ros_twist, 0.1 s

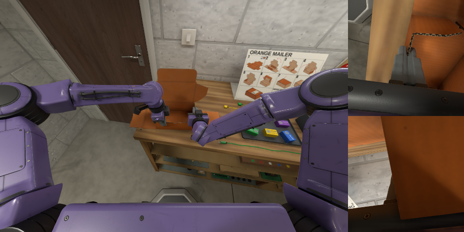R 548 -117 68, 93 -1 -36, 1 100 0, 2. L 462 54 67, 4 -14 -99, 100 -2 4, 3. Base. Head 0 52. Camera 124 0 558, 61 0 -79, 0 -100 0

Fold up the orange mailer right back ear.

right_twist: {linear: {x: 0.000, y: 0.000, z: 0.000}, angular: {x: 0.00, y: -0.03, z: 0.01}}
right_gripper: {position: 0.000}
left_twist: {linear: {x: 0.000, y: 0.001, z: 0.015}, angular: {x: -0.03, y: -0.03, z: -0.02}}
left_gripper: {position: 0.000}
cmd_vel: {linear: {x: 0.000, y: 0.000}, angular: {z: 0.00}}
head: {pan: 0.00, tilt: 0.00}
